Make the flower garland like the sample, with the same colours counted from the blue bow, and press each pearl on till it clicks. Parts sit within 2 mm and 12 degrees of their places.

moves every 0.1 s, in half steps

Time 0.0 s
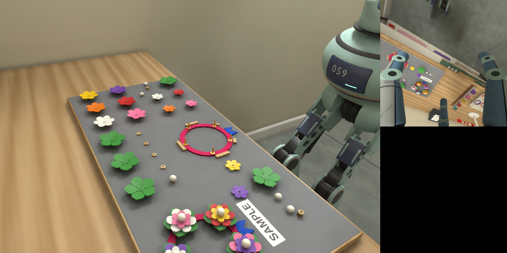C534 R602524375500600500553500415142t500418647i571541647m429541647e631429450

hold
B504499500
B513496499
B526492498
B539488498
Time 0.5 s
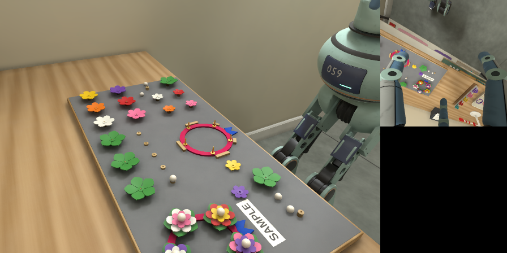C534 R595524373500600500552500415142t500418647i571541647m429541647e626429449

B550486498
B556484497
B560482496
B559482497
B556484497
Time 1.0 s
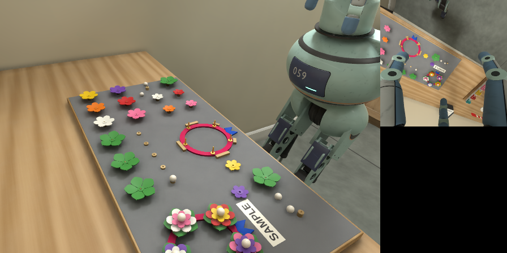C534 R561524365501600500551500414142t500418647i571541647m429541647e596429441

B549486497
B539488498
B527492499
B514496499
hold
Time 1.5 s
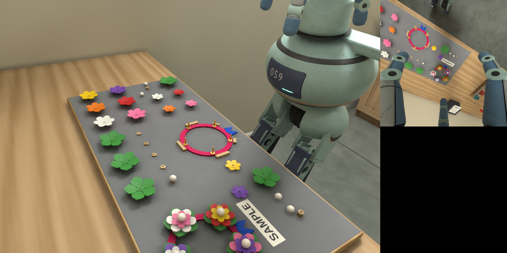C534 R544524361501600501551500414142t500418647i571541647m429541647e576429436

hold
hold
hold
hold
hold
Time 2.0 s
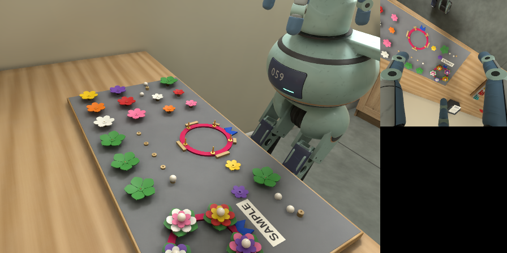C534 R545524361500600501551500414142t500418647i571541647m429541647e576429436

hold
R500508500500502500500t500505500i495497500m505497500
R500518498500506500500t500512500i490494500m510494500
R500534496500508500500i490494500m510494500
R500546494500506500500t500509499i491495499m509495499
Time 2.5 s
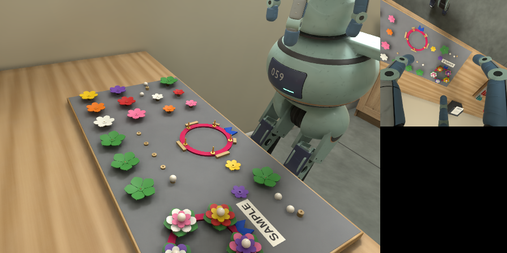C534 R545529361500600501547500412124t500429647i561535647m439535647e576430434

R500554494500506500500t500506500i491495500m509495500
R498560494500508500500t500506500i490495500m510495500
R498564494498508500500t500506500i490494500m510494500
R500566494498506500500t500507500i490494500m510494500
R500568496500506500500t500507500i490494500m510494500
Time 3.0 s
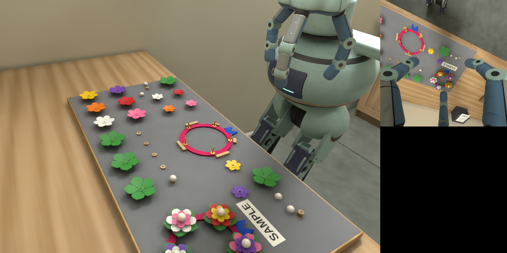C534 R545546359501600500542500409096t500439647i547527647m453527647e572434427

R500568496500506502500t500508500i490494500m510494500
R500572496500508502500t500508500i496498500m504498500
R500570494498508500500t500509500i496498500m504498500
R498572494498506500500t500509500
R500574494500506500500t500499500
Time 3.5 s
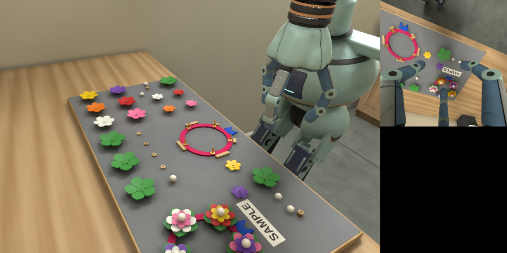C534 R544566358500600500536500407076t500452647i539523647m461523647e568441417

R500576496500506500500t500507499i487492497m513492497
R500576494500506500500t500504500i499499500m501499500
R500576494500508500500t500512498i488493497m512493497
R500574494498508500500t500501500i506503501m494503501
R500566496498506500500
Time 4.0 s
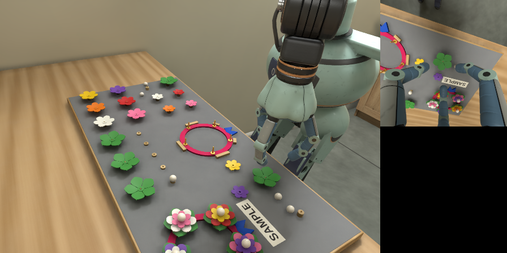C534 R544586357500600500529500404061t500459646i532518646m468518646e563453406

R500556496500506500500
R500540498500506502500
R500526498498506502500i501501500m499501500
R500512500
hold
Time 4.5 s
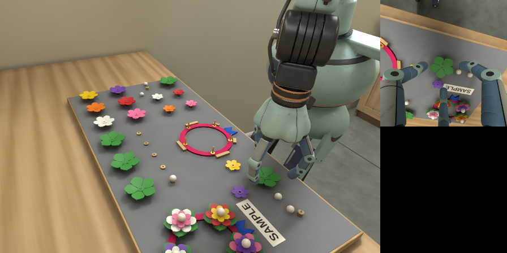C534 R544594356500600500525500403071t500456646i538522647m462522647e561459402

hold
hold
R502508502t500505500i496498500m504498500
R504518504
R502520504i496498500m504498500
R502514502t500505500i496498500m504498500
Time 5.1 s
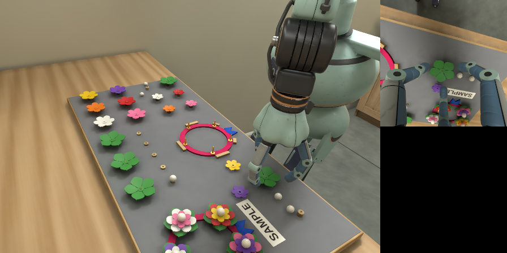C534 R545598357500600500525500403063t500461646i534520647m466520647e561460401

R500508500i496497500m504497500
R500506500t500504500i496497500m504497500
Rt500504500i496497500m504497500
Rt500504500i496498500m504498500
Rt500504500i496498500m504498500
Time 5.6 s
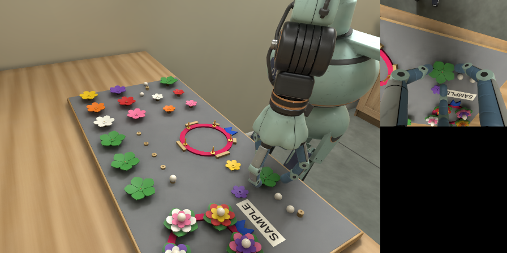C534 R545599357500600500525500403049t500468646i528516647m472516647e561461400

Rt500504500i496498500m504498500
Rt500504500i496498500m504498500
Rt500504500i496498500m504498500
Rt500504500i496498500m504498500
Rt500504500i496498500m504498500
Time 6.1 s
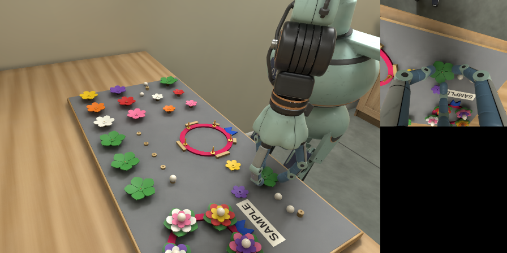C534 R545599357500600500525500403038t500474646i523513647m477514647e561461400

Rt500504500i496498500m504498500
Rt500501500i498499499m502499499
Rt500503499i496497498m504497498
R500500500
R500494500
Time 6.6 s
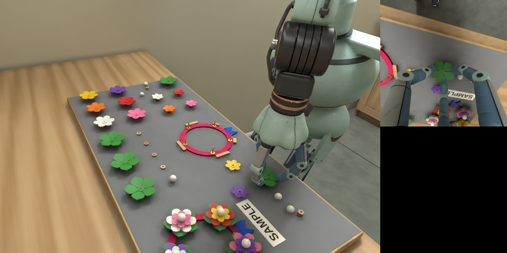C534 R545598357500600500525500403037t500474647i522513647m477514647e561461400

R500488502
R495476508500502498500
R487466519500508498500
R477462538500512500500
R464462557502514500500
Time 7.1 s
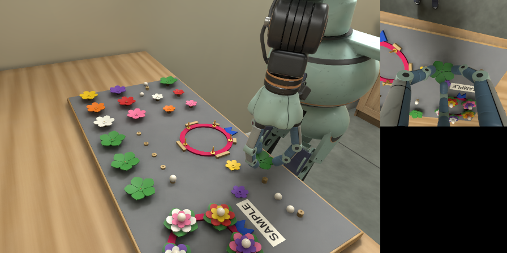C534 R541591363500600500519500402037t500474647i522513647m477514647e560455406

R455472571502514500500
R452490580500514500500
R450500582500514500500
R448502582502514500500
R448500582502514500500
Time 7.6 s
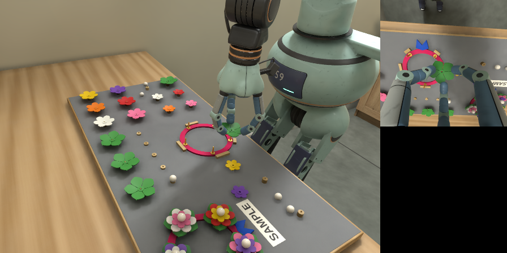C534 R528588384501600500506500400037t500474647i522513647m477514647e553449418

R450500582500514500500
R455500573500514502500
R461500565502514502500
R471500546502512500500
R482500529502512500500
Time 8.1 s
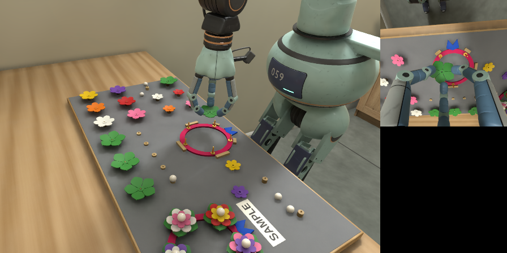C534 R517588401501600500493500400037t500474647i522513647m477514647e547447427

R491500515
hold
hold
R516514505500502500500
R531526510500504500500
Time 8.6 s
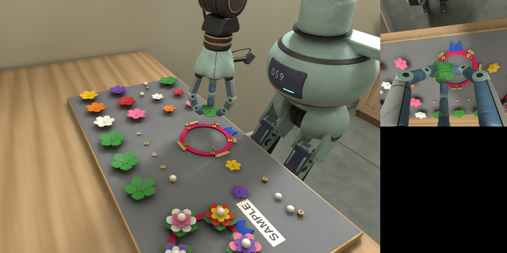C534 R519590403500600500490500401037t500474647i522513647m477514647e546447427

R527528506500504500500
R512524503
R504522502
R502520502
R500520500
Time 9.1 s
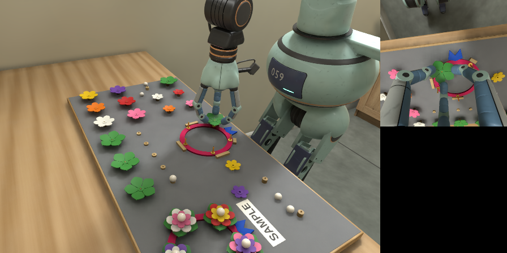C534 R522596404500600500489500401037t500474647i522513647m477514647e544451424

R500522500
R500516500
hold
hold
hold
R500502500
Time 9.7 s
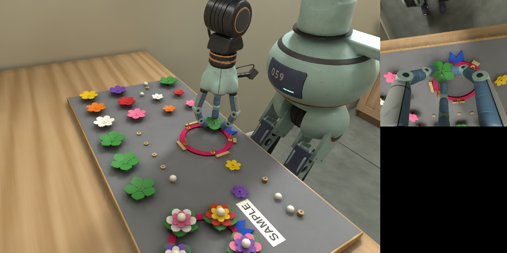C534 R522599404500600500489500401037t500474647i522513647m477514647e542453423

Rt500499499i499500499m501499499
Rt500491500i507504500m493504500
R500498500t500484500i514508500m486508500
R500492500t500484500i515508500m485508500
R498484502t500490500
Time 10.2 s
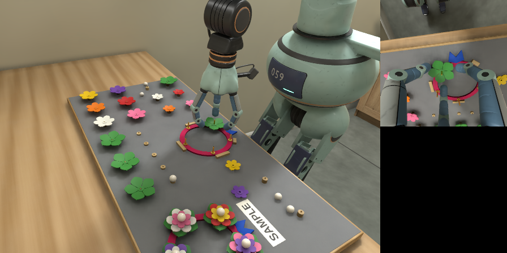C534 R522598404500600500489500401062t500460647i533519647m467520647e542453423

R493472511500496500500i505503500
R486464523500490500500
R475472546500486500500
R465484565500484500500
R455492577500482500500
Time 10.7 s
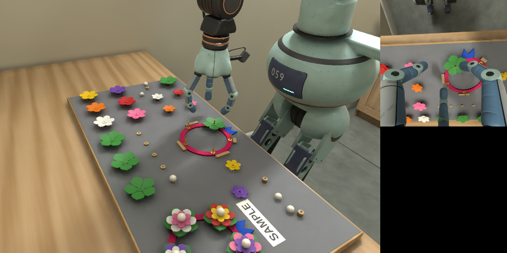C534 R516592413500600500498500400072t500456647i538522647m462522646e543448432

R450498584500482500500
R448500588502482500500
R448500590502482502500
R450500588500484502500
R450502588500484500500
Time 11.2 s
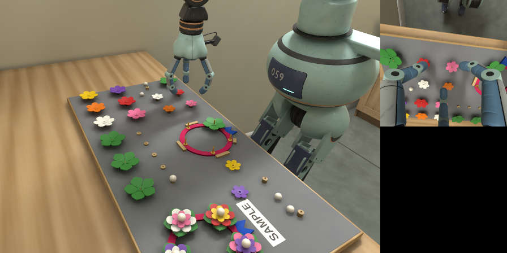C534 R503591436500600499514499401072t500456647i538522647m462522646e535448446

R450502588502482500500
R448502586502482502500
R455508577502482502500
R465512565502482500500
R475514544502486500500
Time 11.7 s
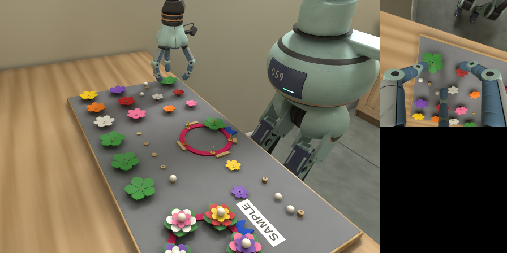C534 R491593456500600499529499404072t500456647i538522647m462522646e529452458

R484514527502488502500
R493508513
hold
R498500500500500500500
hold
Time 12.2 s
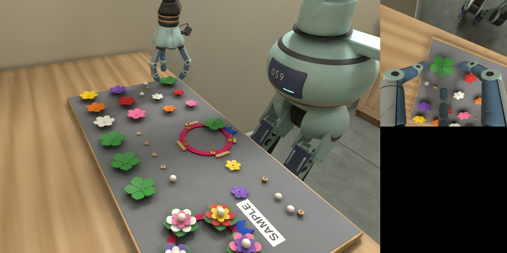C534 R488595461500600500536500407072t500456647i538522647m462522646e527453460

hold
R504508504500498500500t500505500i496498500m504498500
R506516506500496500500
R504516506500496500500t500505500i496497500m504498500
R502512504t500505500i496497500m504498500
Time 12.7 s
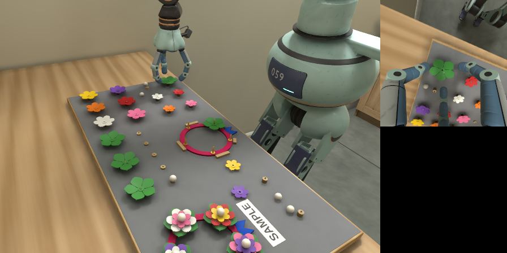C534 R489597462500600500538500408064t500461647i535520647m465520646e525455460

R502510502t500505500i496497500m504498500
R500506500t500505500i496498500m504498500
Rt500505500i495498500m504498500
Rt500505500i495498500m504498500
Rt500505500i496498500m504498500
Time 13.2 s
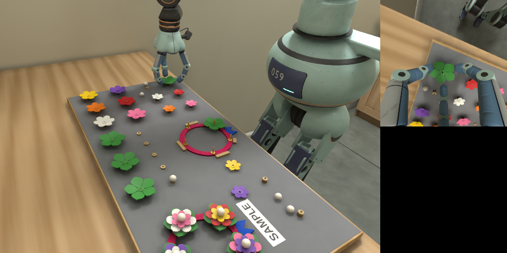C534 R489599463500600500538500408050t500468647i528517647m470517646e524456460

Rt500505500i496497500m504497500
Rt500505500i496497500m504497500
Rt500505500i496497500m504497500
Rt500505500i501500500m504498500
Rt500501500m504498500
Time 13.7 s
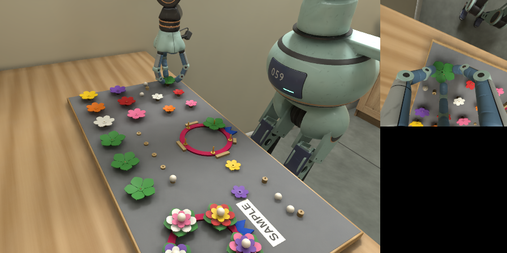C534 R489598463500600500538500408039t500474647i525515647m476514647e525456460

Rt500502499i499499500m501500500
Rt500505498i494496498m504497498
hold
R502494500
R502486498
R503474488500504500500
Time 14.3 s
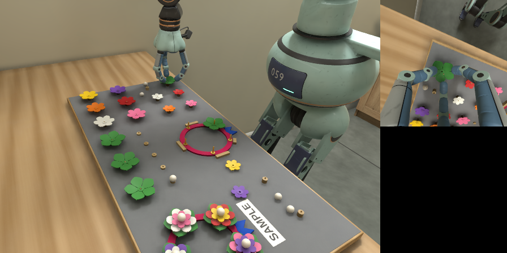C534 R489597462500600500538500408031t500478646i521513646m479512645e525455460

R504464474500510500500m501499500
R509462451500514500500t500501500i498499500m501499500
R513464431500518500500t500502501i499499502m501500502
R516478415500518500500t500502501m502499502
R515492407498516500500t500503501i498499501m502499501
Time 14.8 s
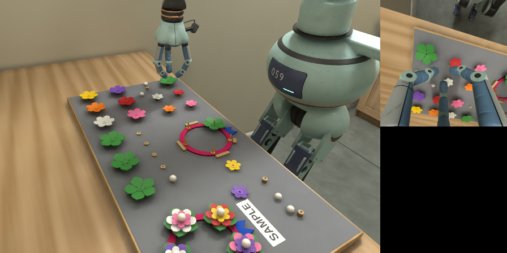C534 R491589450500600500527500404027t500480646i519511646m480511646e533448452

R515498403498518500500t500504500i496498500m504498500
R517500403498518500500t500505500i495497500m505497500
R517500403498518498500t500505500
R517500405500518498500t500505500i496497500m505497500
R517500403500518500500t500505500i495497500m505497500
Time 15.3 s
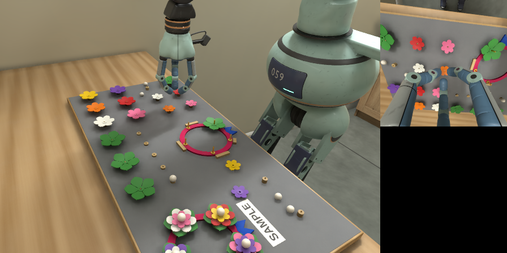C534 R496588422500600500510500400014t500487647i514508647m486508647e536450439

R517500403498516500500t500505500i495497500m505497500
R516500415498516500500t500505500i495497500m505497500
R513500431498518500500t500505500i495497500m505497500
R509500451498516500500t500504500i495497500m505497500
R506500470498512498500t500501500i498499499m502499499
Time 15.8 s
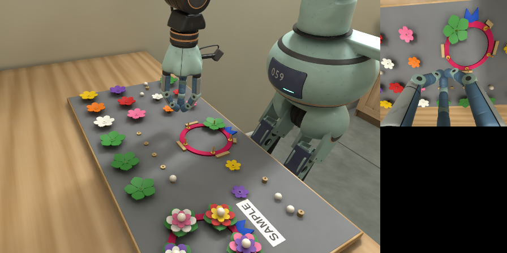C534 R500588401500600500494500400001t500493647i508504648m492505648e539452428

R503500486t500505497i494496496m507496496
R500500494500502500500t500506497i493496496
hold
hold
R497500514500494500500t500504498i495497497
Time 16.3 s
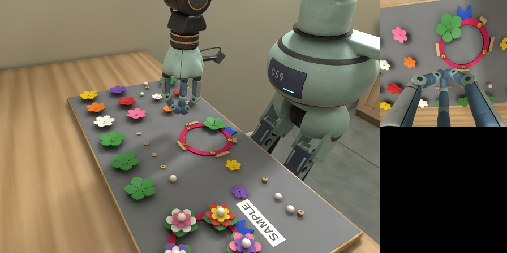C534 R500588399500600500491500400000t500494647i507504647m493504647e539453427

R494502530500488500500t500495500i503502499m497501499
R491504547500486500500t500477501i519510501m481510501
R490504559500486500500t500468500i529516500m471516500
R489506567500486500500i527515500m473516500
R487508571500486500500t500482499m483510499
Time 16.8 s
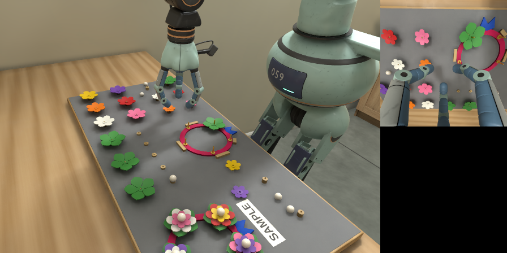C534 R498589412500600500503500400053t500465647i530517647m470517647e537451434

R487508571500486500500
R487506571500486500500
R487506569502486500500
R489508571502486502500
R487508571500486502500
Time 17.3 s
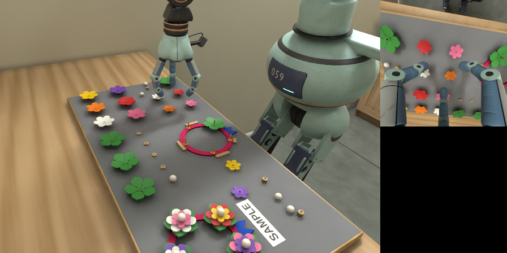C534 R494591431500600500517500401070t500457647i537521647m463521647e533451443

R487508571500486500500
R487508571502486500500
R487508571502486500500
R489508569502486500500
R489508569502486500500
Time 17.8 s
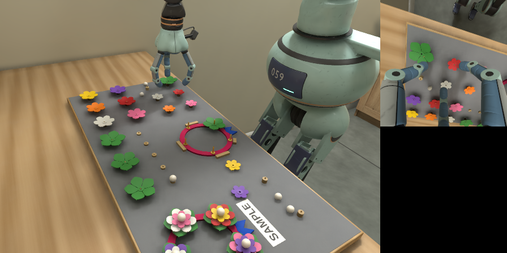C534 R491593450500600500530500405070t500457647i537521647m463521647e529452454

R489506563500486500500
R490506553500486500500
R495504536502488500500
R498504522502490502500
R499502510500494502500
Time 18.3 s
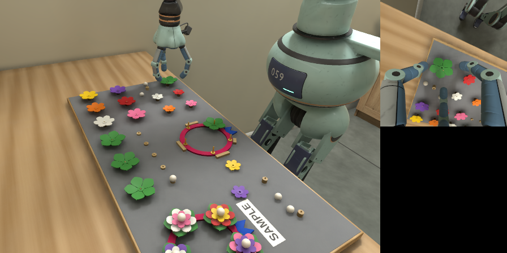C534 R489595462500600500541500409070t500457647i537521647m463521647e527453460

R500500502500498500500
hold
hold
R500510500500500494500t500501500i499500500m501499500
R498518500499500488500t500506499i493496499m507496499
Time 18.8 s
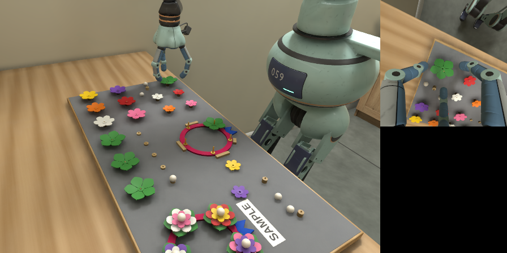C534 R489595463502600500542499409070t500457647i537521647m463521647e526454461

R496522500499500488500t500501500i499500500m501500500
R498520500499500492500t500501500i499500500m501500500
R500516500500500496500m498501500
R500512500
hold
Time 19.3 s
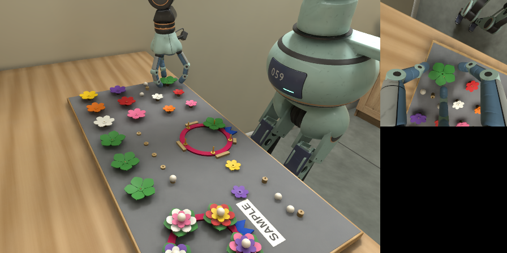C534 R489600463508600499542496409065t500459647i535520647m465520646e522459461

hold
hold
Rt500505500i496497500m504498500
hold
Rt500505500i496497500m504498500
Rt500506500i496498500m504498500
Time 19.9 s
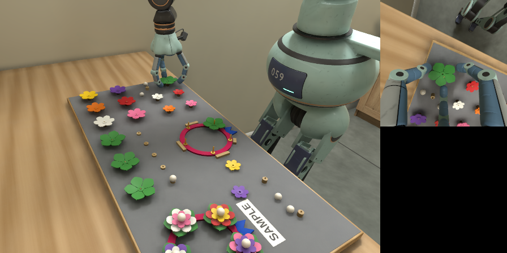C534 R489600463508600499542496409056t500465647i531518647m468519646e522459461

Rt500506500i496498500m504498500
Rt500506500i496498500m504498500
Rt500501500i496498500m504498500
Ri500499500m504498500
Rt500504498i497498499m502498499
Rt500509498i493495498m506496498
Rt500510497i491494497m507495497
hold
